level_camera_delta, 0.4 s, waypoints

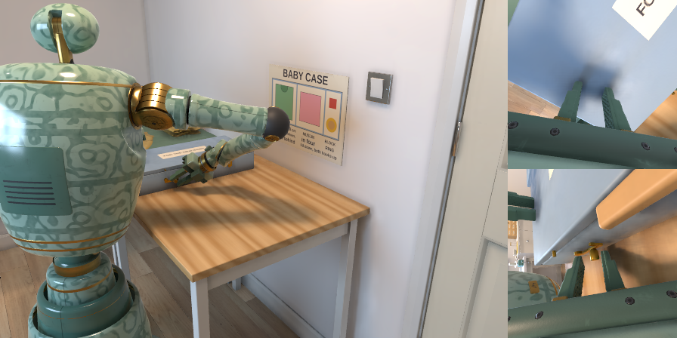R -270 552 1326, -82 54 18, 57 72 41, 26. L -425 493 1381, 10 99 8, 83 -3 -56, 31. Base. Camera 592, 0 36 93, 100 0 0

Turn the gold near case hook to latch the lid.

R499502502 L500507500499500499499 B500500500
